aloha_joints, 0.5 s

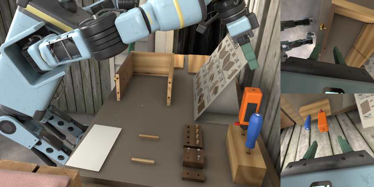R joints 147 45 -95 55 84 -84 26, 691 -474 336, 47 -14 -87, 30 95 0, 68. L joints 143 27 -89 120 112 -90 -10, 375 65 215, 1 0 -100, 97 -23 1, 42. Torso joints 345. Base. Camera 348 -1059 551, 7 88 -46, 100 -8 0
[2.495, 0.466, -1.547, 2.089, 1.952, -1.570, -0.181, 0.38, 2.565, 0.786, -1.665, 0.963, 1.473, -1.470, 0.458, 0.61, 0.345, 0.000, 0.000, 0.000]

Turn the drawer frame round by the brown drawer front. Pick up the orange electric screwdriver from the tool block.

[2.495, 0.465, -1.547, 2.088, 1.952, -1.570, -0.180, 0.38, 2.565, 0.786, -1.665, 0.961, 1.473, -1.470, 0.456, 0.61, 0.345, -0.002, -0.009, -0.008]
